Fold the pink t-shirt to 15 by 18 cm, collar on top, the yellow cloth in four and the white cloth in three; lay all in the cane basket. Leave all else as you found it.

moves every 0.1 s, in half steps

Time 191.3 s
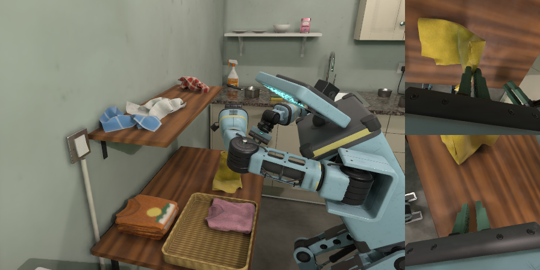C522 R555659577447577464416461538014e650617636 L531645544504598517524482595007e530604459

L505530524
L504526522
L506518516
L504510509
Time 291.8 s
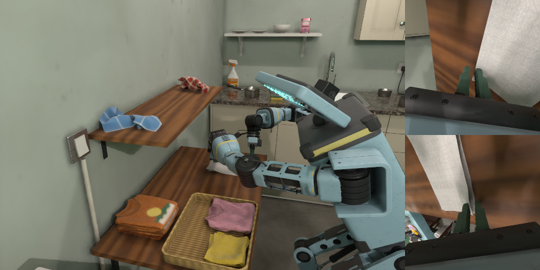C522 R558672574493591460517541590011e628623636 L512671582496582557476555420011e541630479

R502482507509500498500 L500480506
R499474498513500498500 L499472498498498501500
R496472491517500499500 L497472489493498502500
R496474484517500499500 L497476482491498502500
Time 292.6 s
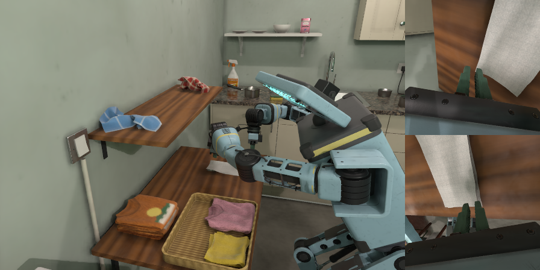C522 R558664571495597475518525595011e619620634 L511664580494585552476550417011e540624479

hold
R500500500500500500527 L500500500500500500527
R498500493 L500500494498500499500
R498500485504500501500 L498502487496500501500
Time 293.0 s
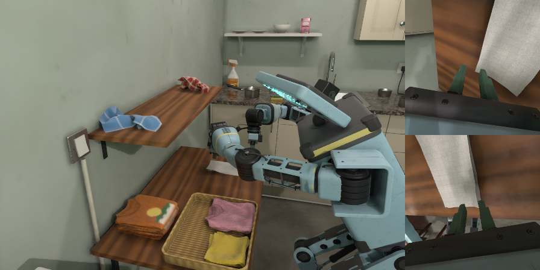C522 R558664571495597475518525595032e618620634 L511663579494585552476549416033e540623478

R496500472510500503500 L497502476491500504500
R494502463513502504500 L495502467486500504500
R492504456515504504500 L495504461482500503500
R493504454517504505500e435492473 L494506457480498505500
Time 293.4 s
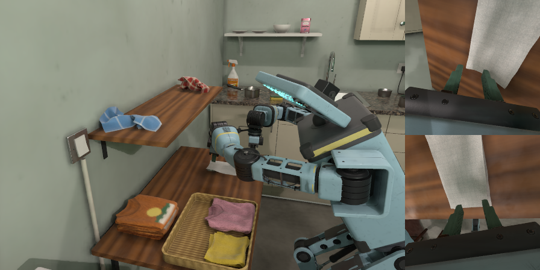C522 R556665563492598484518517597038e609620631 L510664573492590543475540412038e538622476

R492506456518502503500 L493506458478498504500
R493506460517502505500 L494506463478500504500
R493510467517504505500 L494508469479500506500
R493510473517504505500 L493508473479500506500
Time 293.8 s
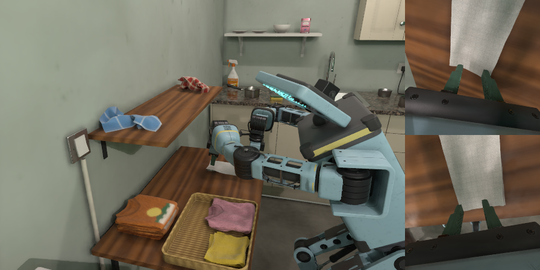C522 R554666555489599498520504598038e595619624 L509665565488595529474525407038e537619475

R494514477516502503500 L495514476480500505500
R495520482514502502500 L495518480482498503500
R496528486510502501500 L494528484487498502500
R496534491506500500500 L495534488491498502500
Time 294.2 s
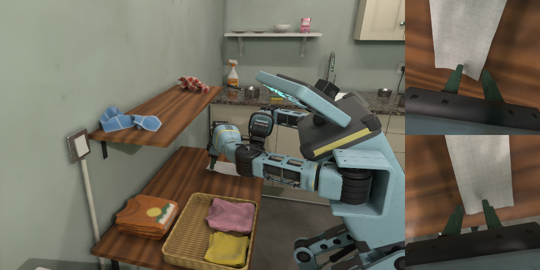C522 R553671550488599508522494597038e586620618 L507670560485597516475512404038e539619478

R499528496504500499500 L498528493493498502500
R501516498 L499518498
R501508498502500501500 L498508499
hold
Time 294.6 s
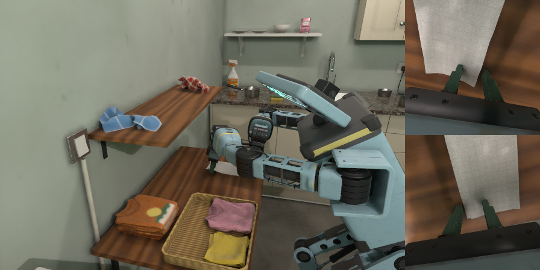C522 R553675550488599511522492597038e585623616 L507674559484598513475509403038e539621479

R500500500 L500500500
hold
hold
R500502500 L500502500
R500504500
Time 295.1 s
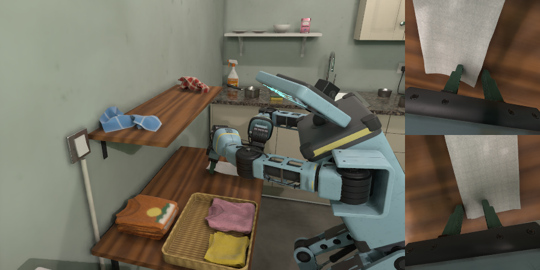C522 R553675550488599511522492597038e584623616 L507674559484598513475509403038e539621479

R500504500
R498504501 L498502499
R498504501
R499506502500500500497 L499502502500500500497
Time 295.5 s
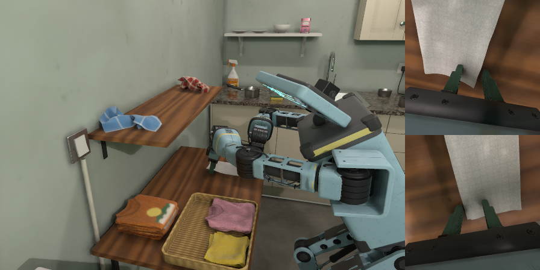C522 R553676550488599511522492597038e585623616 L507675559484598513475509403038e539622479

R499506502502500499500 L501502504
R500504506505502497497 L501502504502500499497
R501504511 L500502506504502499500
R501504511506502500497 L500500506504502499497
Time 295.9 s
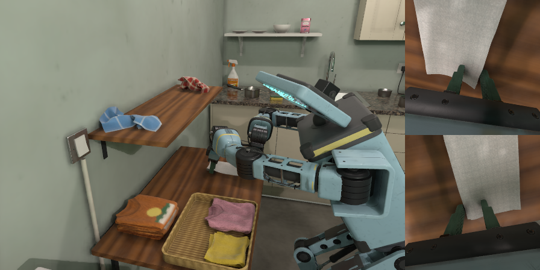C522 R553676550489599512523491597032e584623616 L507675560484598515475511404029e539622479

R501504511506500500500 L502500507504500499500
R501504511507500498497 L500502506504500499497
R502504513509502496500 L500502506506502500500
R501504511511502497497 L500502506507502498497
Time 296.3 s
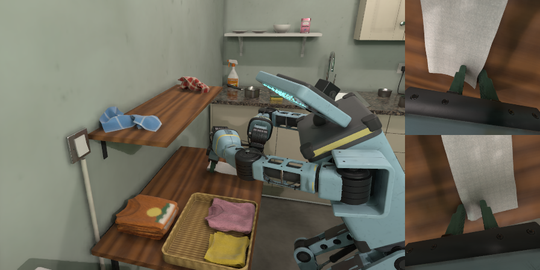C522 R553676551490598516523486596029e584623616 L507675561485597519474515405023e539623477

R501504511513502498500 L502504509509502496500
R500504513513502498497 L502502509511502497497
R500504513513502498500 L502502509511502497500
R501504511511502497497 L502502509509502498497
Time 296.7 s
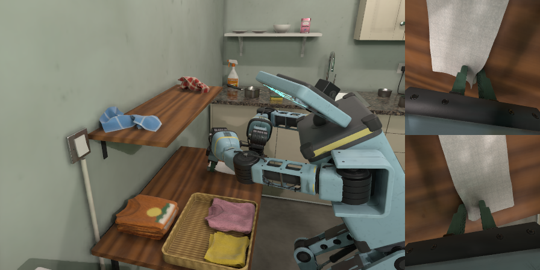C522 R554675552492597524524479595024e581622613 L508674562487596526473522406019e537624475

R501504511 L502504509
R502504509504500499497 L500504506502500499497
hold
R501504504502500501497 L499502502502500501497
